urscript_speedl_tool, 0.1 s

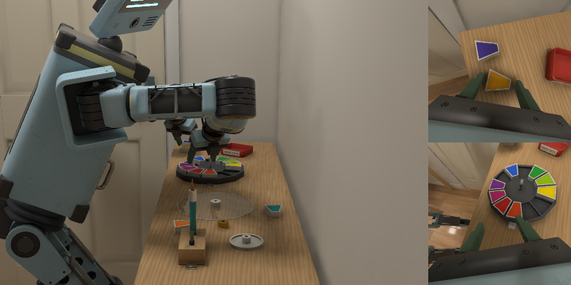R -39 523 1781, -26 77 58, 91 -1 42, 68. L -99 585 2185, 26 85 46, 87 1 -50, 68. Base. Camera 621, 0 26 97, 100 0 0

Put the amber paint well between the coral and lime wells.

speedl(in_tool([0.000, 0.000, 0.000, 0.00, 0.00, 0.00]), a=5) # right
rq_move(98) # right
speedl(in_tool([-0.020, -0.004, 0.026, 0.00, 0.00, 0.00]), a=5) # left
rq_move(98) # left
set_base([0.000, 0.000, 0.00])
